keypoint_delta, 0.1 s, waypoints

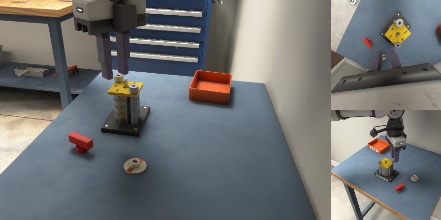R -83 182 462, 0 100 0, 69 0 72, 24. Camera 322, 2 49 87, 100 -3 0

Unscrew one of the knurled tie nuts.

R524510521500501504504500500
